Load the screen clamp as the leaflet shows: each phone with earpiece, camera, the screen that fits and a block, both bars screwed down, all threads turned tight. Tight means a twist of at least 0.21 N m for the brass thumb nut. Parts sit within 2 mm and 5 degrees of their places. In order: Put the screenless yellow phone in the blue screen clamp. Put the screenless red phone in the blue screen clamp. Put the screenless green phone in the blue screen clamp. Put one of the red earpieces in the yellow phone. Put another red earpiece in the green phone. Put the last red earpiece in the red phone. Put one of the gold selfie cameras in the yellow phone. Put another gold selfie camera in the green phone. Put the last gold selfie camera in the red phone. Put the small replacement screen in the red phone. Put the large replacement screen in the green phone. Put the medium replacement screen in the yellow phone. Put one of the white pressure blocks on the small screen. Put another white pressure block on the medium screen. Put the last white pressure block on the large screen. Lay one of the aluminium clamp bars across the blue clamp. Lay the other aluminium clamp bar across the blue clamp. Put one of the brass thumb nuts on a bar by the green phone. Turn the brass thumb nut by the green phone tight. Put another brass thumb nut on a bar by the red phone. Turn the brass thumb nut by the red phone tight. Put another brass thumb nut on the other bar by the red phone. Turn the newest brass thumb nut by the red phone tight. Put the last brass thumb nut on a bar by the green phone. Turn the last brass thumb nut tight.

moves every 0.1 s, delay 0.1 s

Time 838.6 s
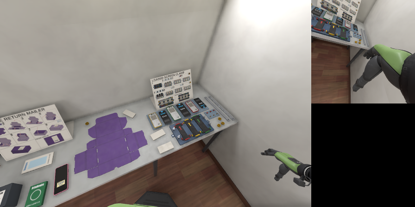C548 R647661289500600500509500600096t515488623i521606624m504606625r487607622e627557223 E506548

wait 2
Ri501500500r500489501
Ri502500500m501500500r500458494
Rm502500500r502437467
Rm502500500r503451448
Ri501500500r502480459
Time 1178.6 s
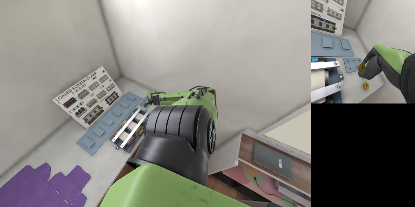C553 R487679391492599514472484595011t515529624i515566625m506545562r490543555e551595328 E432553

R485499499498518501500
R485499498498518501500
R486498498497518501500
R486497497497518500500
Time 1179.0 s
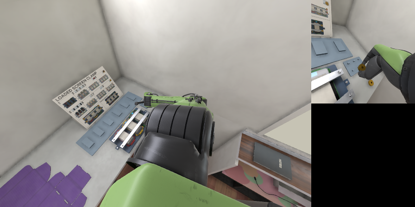C553 R481679391493599514498486599011t515529624i515566625m506545562r490543555e543604325 E432553

R486496496496518500500
R485495495496518500500
R485494494495517499500
R485493493495517499500
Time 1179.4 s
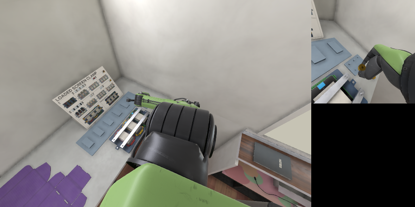C553 R475678389496599510524491597011t515529624i515566625m506545562r490543555e533611323 E432553

R486492492495517499500
R488492493495514499500
R490493493496510498500
R494495495497507499500
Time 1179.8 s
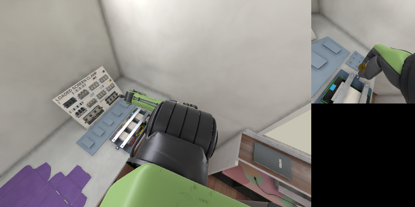C553 R470675386499600503545498589011t515529624i515566625m506545562r490543555e521614322 E432553

R496497496498505499500
hold
hold
hold
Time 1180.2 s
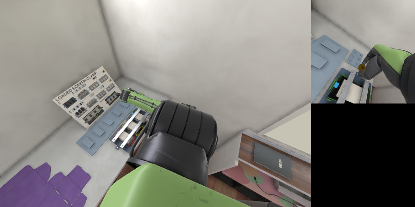C553 R468674384500600500552500585011t515529624i515566625m506545562r490543555e517615323 E432553

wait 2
R499502500
R499508500e500509500
R499517500e500518500
R500524500e500524500
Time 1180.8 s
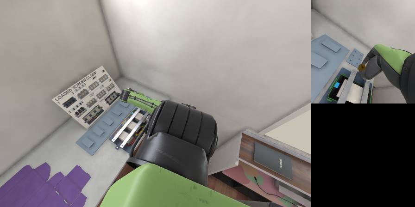C553 R468674384500600500552500586011t515529624i515566625m506545562r490543555e517613323 E432553

R500524500e500524500
R500520500e500521500
R499512499e500513500
Re500504500
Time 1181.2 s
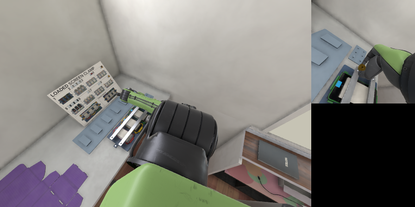C553 R468673384500600500552500586011t515529624i515566625m506545562r490543555e517614322 E432553

hold
hold
R500501500500500500500
hold
